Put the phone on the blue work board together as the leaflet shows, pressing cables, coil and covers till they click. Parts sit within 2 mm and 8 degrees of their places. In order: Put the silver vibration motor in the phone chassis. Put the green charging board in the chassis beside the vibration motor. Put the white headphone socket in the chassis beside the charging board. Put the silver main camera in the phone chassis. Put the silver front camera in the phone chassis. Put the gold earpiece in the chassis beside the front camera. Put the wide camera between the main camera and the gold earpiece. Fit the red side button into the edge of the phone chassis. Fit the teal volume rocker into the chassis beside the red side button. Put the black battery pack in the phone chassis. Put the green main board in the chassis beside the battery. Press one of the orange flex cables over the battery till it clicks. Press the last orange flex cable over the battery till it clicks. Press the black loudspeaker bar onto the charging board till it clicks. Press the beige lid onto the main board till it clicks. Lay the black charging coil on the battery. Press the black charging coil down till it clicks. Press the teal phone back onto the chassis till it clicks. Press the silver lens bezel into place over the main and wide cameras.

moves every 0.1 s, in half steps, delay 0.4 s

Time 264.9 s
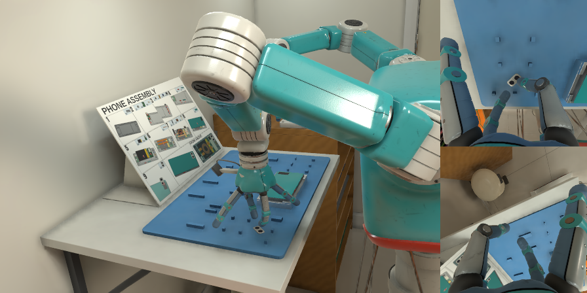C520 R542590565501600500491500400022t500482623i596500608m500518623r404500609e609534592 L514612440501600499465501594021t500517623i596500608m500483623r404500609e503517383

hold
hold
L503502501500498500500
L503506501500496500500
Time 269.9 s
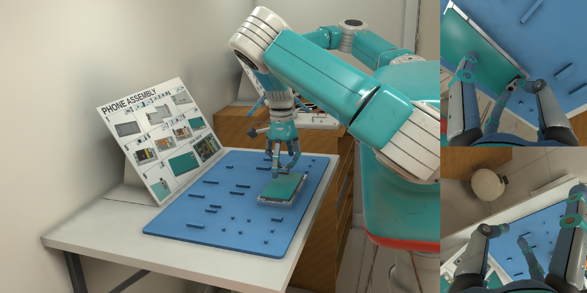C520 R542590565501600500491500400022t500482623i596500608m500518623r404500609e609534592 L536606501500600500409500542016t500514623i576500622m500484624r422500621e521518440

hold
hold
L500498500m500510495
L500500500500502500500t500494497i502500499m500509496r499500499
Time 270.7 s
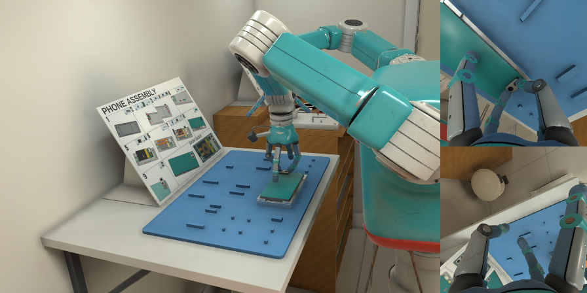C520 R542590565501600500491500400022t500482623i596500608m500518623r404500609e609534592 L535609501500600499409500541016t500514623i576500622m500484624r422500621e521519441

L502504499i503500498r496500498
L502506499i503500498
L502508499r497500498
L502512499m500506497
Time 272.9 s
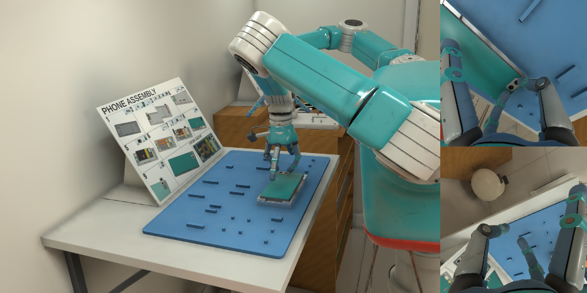C520 R542590565501600500491500400022t500482623i596500608m500518623r404500609e609534592 L535608501500600499409500542022t500518623i596500609m500482624r407500612e521519440

hold
L502496499t500504500m500496499
L502484499t500512500m500488499
L502468496t500520500m500480500
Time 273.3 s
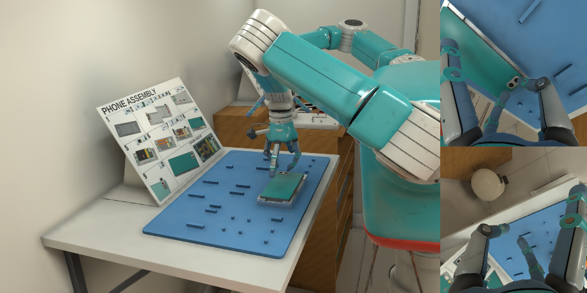C520 R542590565501600500491500400022t500482623i596500608m500518623r404500609e609534592 L535607501500600499409500542022t500518623i596500608m500482624r408500613e521518440

L507446486t500520500m500479500
L512428471
L517422453
L523428437
L527444432
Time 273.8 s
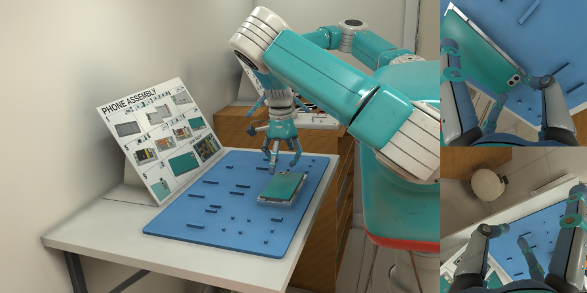C520 R542590565501600500491500400022t500482623i596500608m500518623r404500609e609534592 L535604501500600499409500542041t500528623i596500608m500473623r408500612e521517439

L526460435
L521474445
L515486461
L511492473
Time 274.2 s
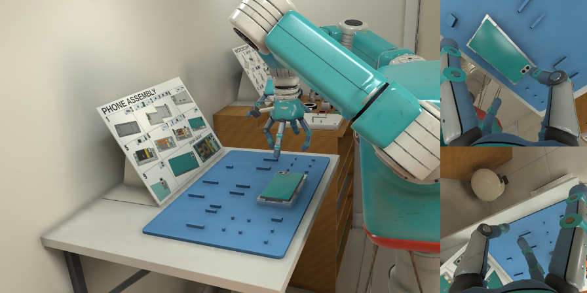C520 R542590565501600500491500400022t500482623i596500608m500518623r404500609e609534592 L539589492500600500409500542069t500541623i596500608m500459623r408500612e522506428

L508494483
hold
hold
hold
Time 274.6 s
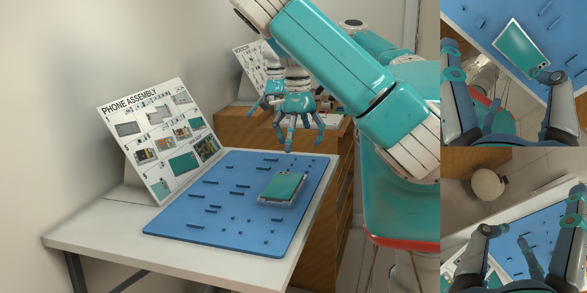C520 R542590565501600500491500400022t500482623i596500608m500518623r404500609e609534592 L544583480500600500409500541070t500541623i596500608m500458623r408500612e522499417

hold
hold
hold
hold
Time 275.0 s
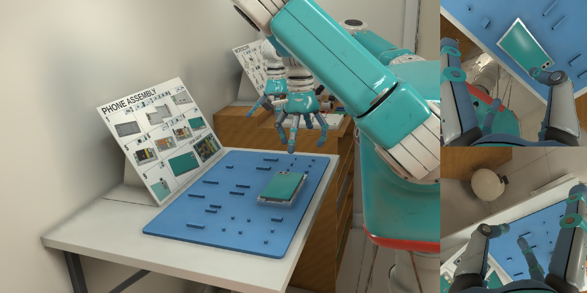C520 R542590565501600500491500400022t500482623i596500608m500518623r404500609e609534592 L544583478500600500409500542070t500541623i596500608m500458623r408500612e522499417

hold
hold
hold
hold
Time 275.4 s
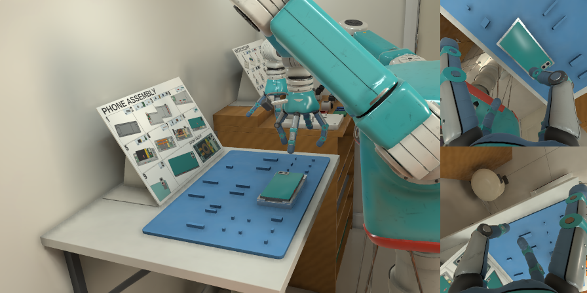C520 R542590565501600500491500400022t500482623i596500608m500518623r404500609e609534592 L544583478500600499409500542070t500541623i596500608m500458623r408500612e522499417

hold
hold
hold
hold
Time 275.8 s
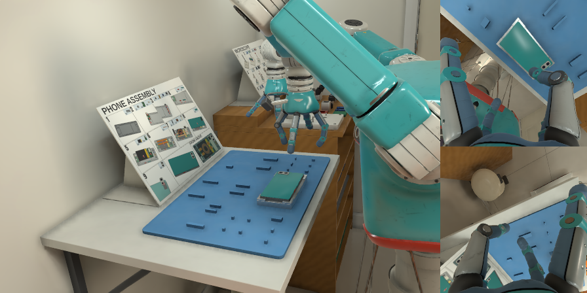C520 R542590565501600500491500400022t500482623i596500608m500518623r404500609e609534592 L544583478500600499409500542070t500541623i596500608m500458623r408500612e522499417

done
